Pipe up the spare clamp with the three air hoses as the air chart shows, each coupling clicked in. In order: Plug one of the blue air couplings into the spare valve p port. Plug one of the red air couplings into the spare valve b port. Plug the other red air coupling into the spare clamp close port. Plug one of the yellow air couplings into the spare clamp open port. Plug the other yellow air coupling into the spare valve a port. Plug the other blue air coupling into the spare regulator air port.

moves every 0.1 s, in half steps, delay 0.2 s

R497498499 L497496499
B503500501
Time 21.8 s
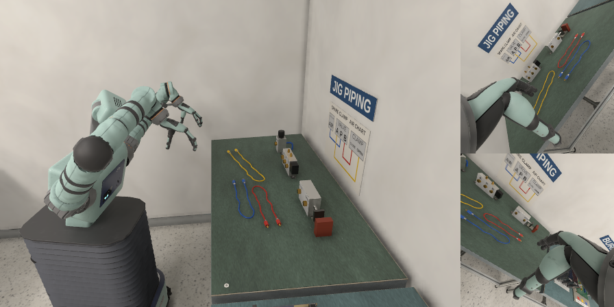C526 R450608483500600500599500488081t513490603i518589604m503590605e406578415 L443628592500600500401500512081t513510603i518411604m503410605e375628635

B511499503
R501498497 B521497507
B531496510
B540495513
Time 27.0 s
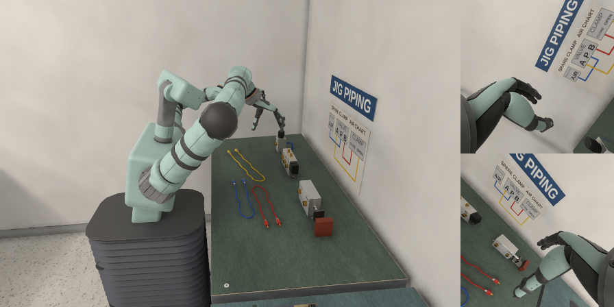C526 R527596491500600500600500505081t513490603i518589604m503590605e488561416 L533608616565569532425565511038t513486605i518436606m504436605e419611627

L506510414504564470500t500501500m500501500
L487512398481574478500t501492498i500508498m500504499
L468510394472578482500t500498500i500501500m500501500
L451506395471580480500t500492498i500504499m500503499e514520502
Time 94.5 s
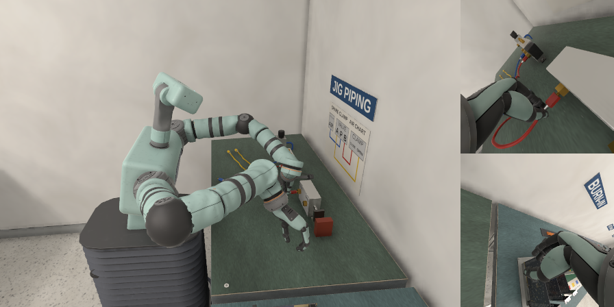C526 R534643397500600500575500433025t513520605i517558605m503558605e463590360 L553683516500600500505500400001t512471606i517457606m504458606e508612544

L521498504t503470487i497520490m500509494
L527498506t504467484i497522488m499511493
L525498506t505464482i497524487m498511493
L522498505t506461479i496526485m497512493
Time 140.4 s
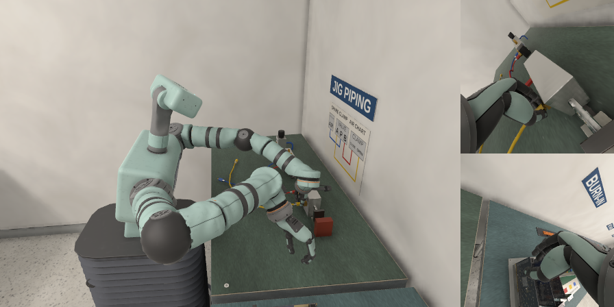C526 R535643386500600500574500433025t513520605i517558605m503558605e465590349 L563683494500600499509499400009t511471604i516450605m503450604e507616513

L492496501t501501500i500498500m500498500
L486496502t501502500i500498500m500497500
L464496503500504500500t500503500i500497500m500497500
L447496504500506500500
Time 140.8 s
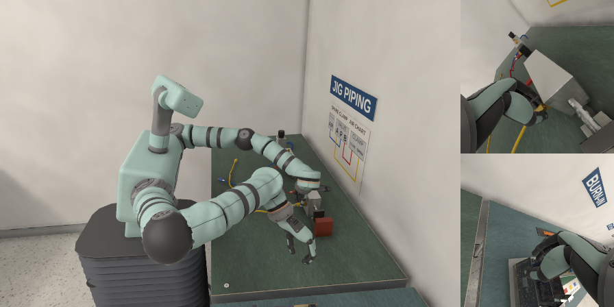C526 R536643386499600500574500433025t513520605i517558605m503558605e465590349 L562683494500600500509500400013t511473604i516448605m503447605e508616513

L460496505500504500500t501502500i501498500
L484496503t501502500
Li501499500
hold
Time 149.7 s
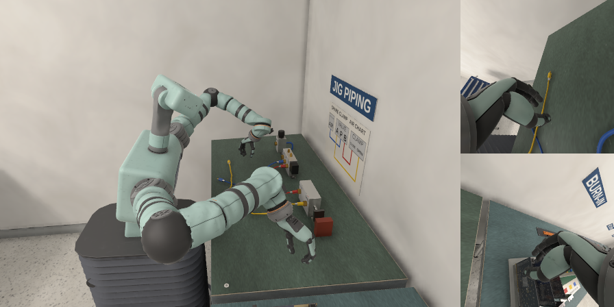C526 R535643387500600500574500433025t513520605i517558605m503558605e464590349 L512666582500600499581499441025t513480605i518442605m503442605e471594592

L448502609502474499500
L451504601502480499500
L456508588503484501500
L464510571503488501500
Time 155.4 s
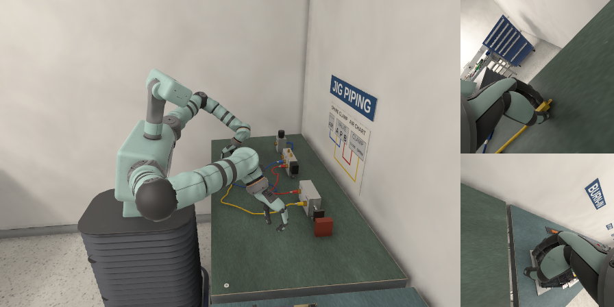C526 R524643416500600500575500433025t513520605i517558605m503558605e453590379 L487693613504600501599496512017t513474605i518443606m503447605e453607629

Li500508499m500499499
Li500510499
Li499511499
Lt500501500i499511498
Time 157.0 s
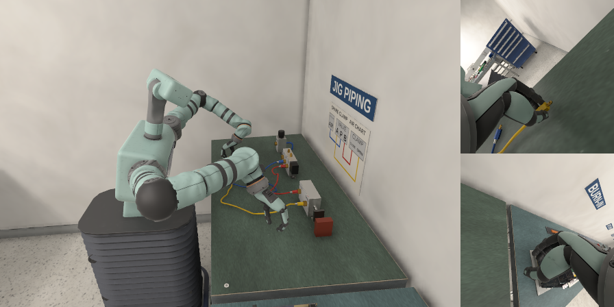C526 R524643416500600500575500433025t513520605i517558605m503558605e453590379 L487686613501600500599499512009t512473604i518453606m503450604e451605629

L497482499
hold
hold
hold
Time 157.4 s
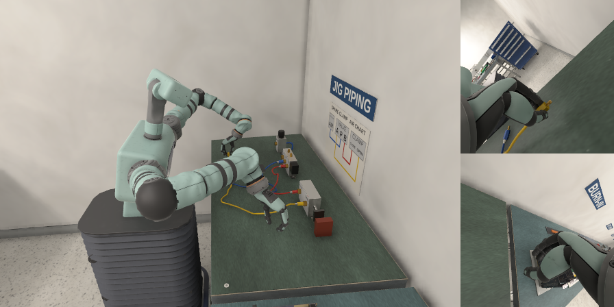C526 R524643416500600500575500433025t513520605i517558605m503558605e453590379 L487681613500600500599500512009t512473604i516452606m503450604e450602629

L525484493500514500500
L553474487500530500500e557488470
L564474482500542500500
L568476481500552500500
L567484483500556500500
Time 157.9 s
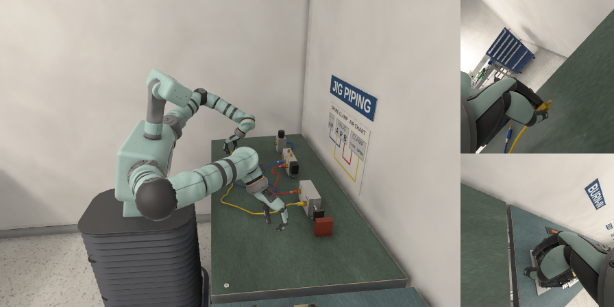C526 R524643416500600500575500433025t513520605i517558605m503558605e453590379 L493678612500600500600500501009t512473604i516452606m503450604e455601627

L563490485500556500500
L561494484501556497500
L561496484501556497500
L559498485499556498500
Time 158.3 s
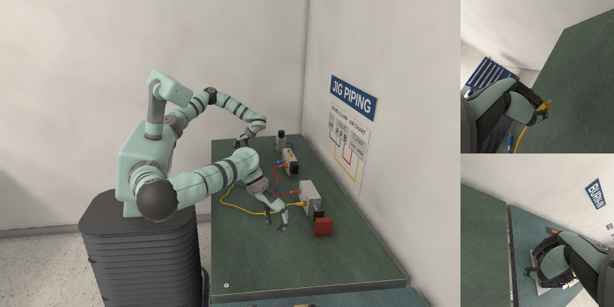C526 R524643416500600500575500433025t513520605i517558605m503558605e453591379 L509675608499600500592501461009t512473604i516452606m503450604e469599617

L560500486499558498500
L560502486499558498500
L562506486499556498500
L563514485501556497500
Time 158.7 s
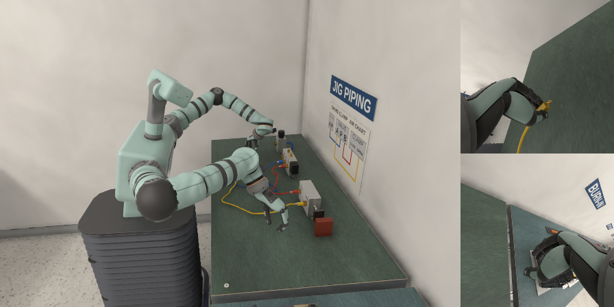C526 R524643416500600500575500433025t513520605i517558605m503558605e453591379 L523675604499600500566500425009t512473604i516452606m503450604e477597609

L563522485501554497500
L564526487499546498500
L564526491499536498500
L554518498499520498500
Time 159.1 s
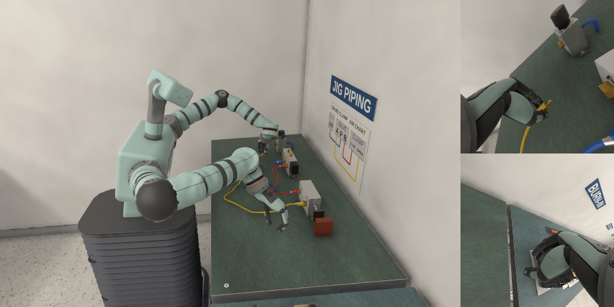C526 R524643416500600500575500433025t513520605i517558605m503558605e453591379 L537678601499600501529501404009t512473604i516452606m503450604e483600602

L540510502
L522504501
hold
hold
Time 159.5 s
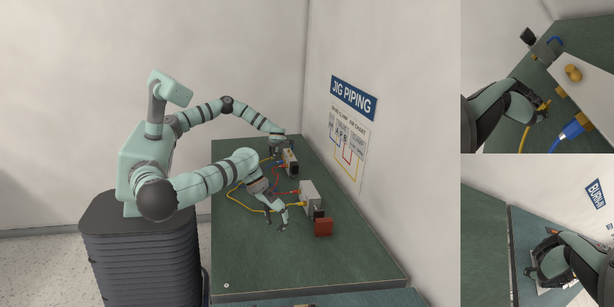C526 R524643416500600500575500433025t513520605i517558605m503558605e453591379 L550683600499600500513500401009t512473604i516452606m503450604e488606596

L496496502499502498500
hold
hold
L504496500
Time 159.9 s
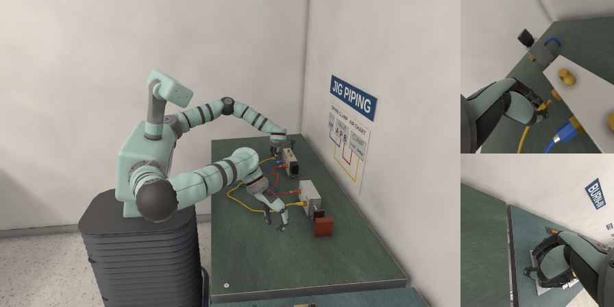C526 R524643416500600500575500433025t513520605i517558605m503558605e453591379 L551683600500600500512500401009t512473604i516452606m503450604e489606596

L509494500t501481493i501514495m500504498
L509494500
L506496499
L504496500i499512495
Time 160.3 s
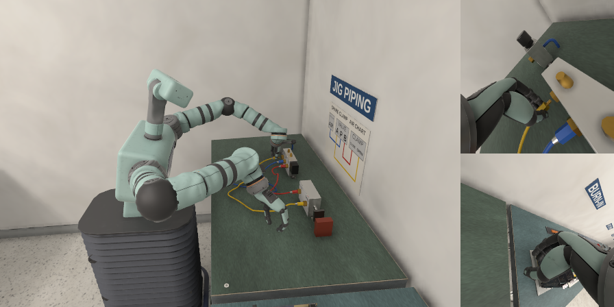C526 R524643416500600500575500433025t513520605i517558605m503558605e453591379 L552683600500600500512500401009t512473604i517452606m503450604e489607595

L503496501
L503496501
L503496501
hold
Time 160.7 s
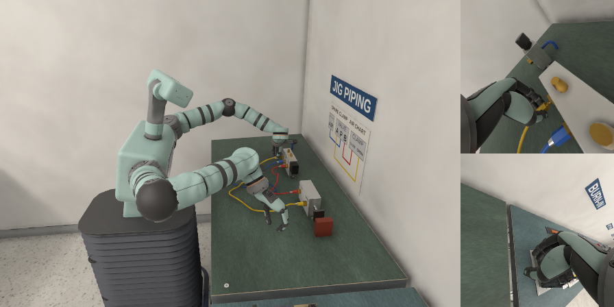C526 R524643416500600500575500433025t513520605i517558605m503558605e453591379 L554683600500600500512500401009t512472604i518452606m503450604e490607593

hold
L494498501
L485496500t504481493m501506498
L487496499
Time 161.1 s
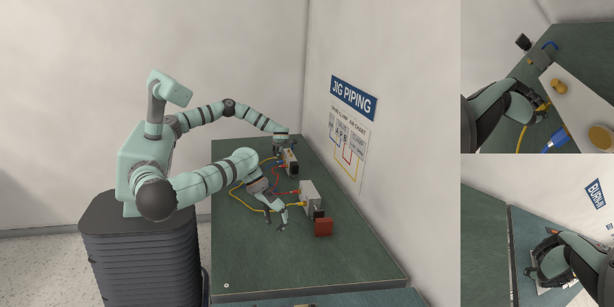C526 R524643416500600500575500433025t513520605i517558605m503558605e453591379 L554683600500600500512500401009t510472604i518452606m503449604e490608593

hold
hold
hold
L499498503
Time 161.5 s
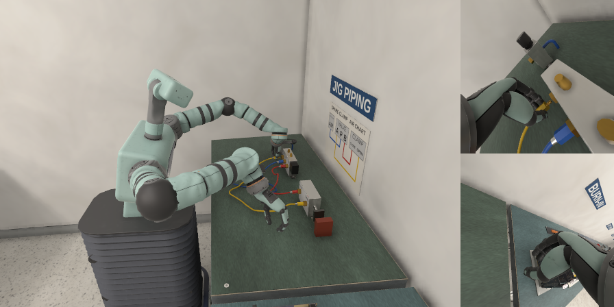C526 R524643416500600500575500433025t513520605i517558605m503558605e453591379 L552683600500600500512500401009t512472604i518452606m504450605e489607595

L502500505
L503498503
L503496501
L503496501
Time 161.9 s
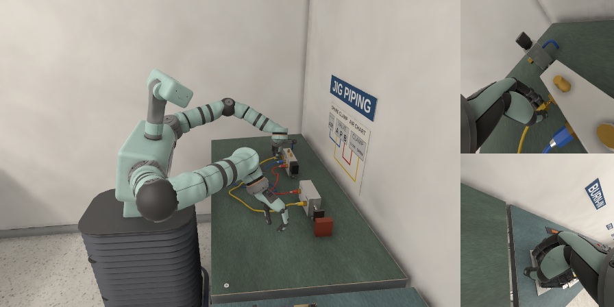C526 R524643416500600500575500433025t513520605i517558605m503558605e453591379 L553683600500600500512500401009t512472604i518452606m504450605e489607594

L503496501t504481493i499512496m500506497
hold
hold
L503498501t504477490i498514494m500507496
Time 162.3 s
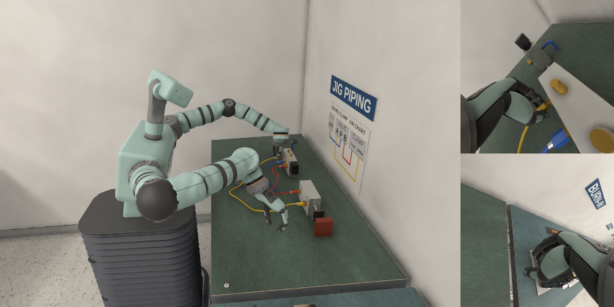C526 R524643416500600500575500433025t513520605i517558605m503558605e453591379 L554683600500600500512500401009t512472604i519452606m503450605e490608593

L504498500t505470485i497519491m500509495
L507498501
L509498500t506469484i497520491m501510495
hold
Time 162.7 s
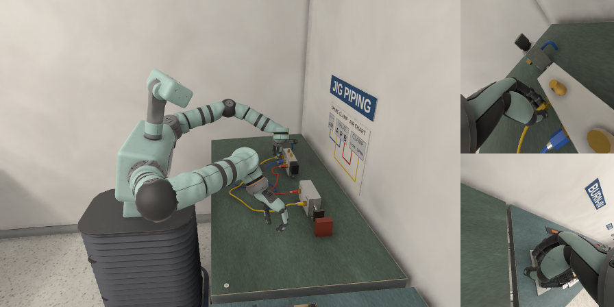C526 R524643416500600500575500433025t513520605i517558605m503558605e453591379 L555683600500600500512500401008t512472604i520452606m503450604e490608593

Lm501512495
hold
hold
L504496498
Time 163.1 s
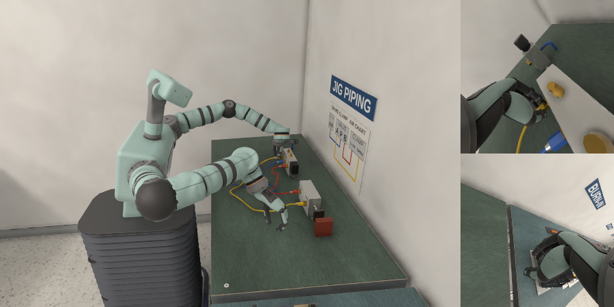C526 R524643416500600500575500433025t513520605i517558605m503558605e453591379 L555683600500600500512500401008t510471603i520452606m502449605e491609592

hold
L506496499
Lt509470484i497521490
hold
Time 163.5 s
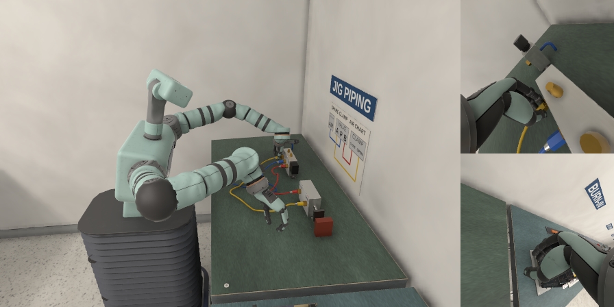C526 R524643416500600500575500433025t513520605i517558605m503558605e453591379 L556683600500600500512500401008t511471603i519452606m502449605e491609592

L504496498
hold
hold
L500498500t507476490i500517493m502508496
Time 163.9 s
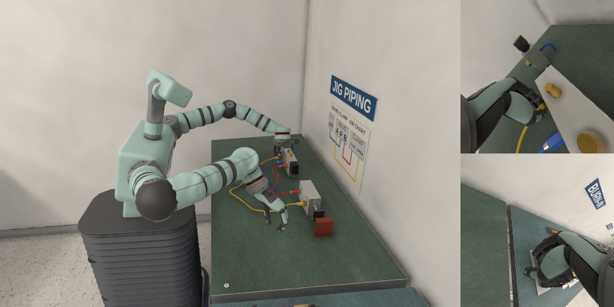C526 R524643416500600500575500433025t513520605i517558605m503558605e453591379 L556683600500600500512500401008t511471603i517451606m502450605e491609591

L496498502t502492498i500506499m501503499
L496498502t500501500i499500500m500499500
L496498500t499501500i499499500
L493498499t500501499i499498499m499498499
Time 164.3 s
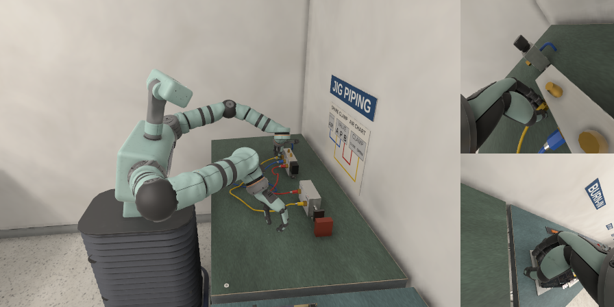C526 R524643416500600500575500433025t513520605i517558605m503558605e453590379 L556683600500600500512500401010t511472604i517451607m503450605e491609592

L487498501t500502499i500498499m499498499
L469502503500506500500t500505500i500494499m500494500
L453508503500512500500t501506501i501493499m501495501
L464506503500508500500t502505501i501495499m502498501
